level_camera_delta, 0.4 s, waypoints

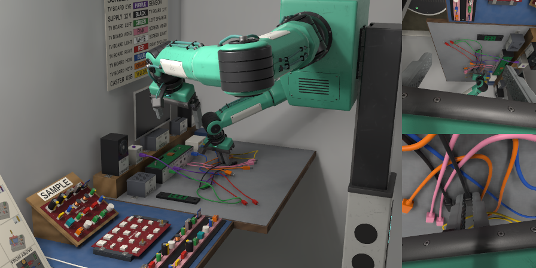R 106 786 2244, 28 87 41, -84 1 55, 12. L -55 414 1522, 15 86 49, -89 -10 45, 110. Base. Camera 803, 0 29 96, 100 -1 0

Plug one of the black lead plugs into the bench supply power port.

R499477497500496500489 L500500500
